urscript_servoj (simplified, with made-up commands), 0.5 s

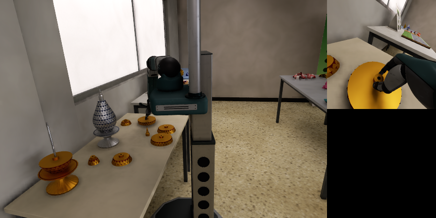R joints 70 84 72 -20 33, 320 -614 51, 37 -6 -93, -10 -100 3, 13, tips 15 27 124, 15 65 125, 6 44 67. Torso joints 783. Base. Camera -9 1052 677, 10 -94 -31, -99 -8 -6
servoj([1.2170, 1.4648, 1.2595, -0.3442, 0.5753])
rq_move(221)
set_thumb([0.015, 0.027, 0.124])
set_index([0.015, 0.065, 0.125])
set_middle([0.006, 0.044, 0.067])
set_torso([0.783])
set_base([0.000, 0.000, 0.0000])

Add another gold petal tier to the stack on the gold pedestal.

servoj([1.1461, 1.1815, 1.5744, -0.3776, 0.5693])
rq_move(255)
set_thumb([0.016, 0.042, 0.120])
set_index([0.017, 0.049, 0.120])
set_middle([0.006, 0.044, 0.063])
set_base([0.000, 0.000, -0.0002])
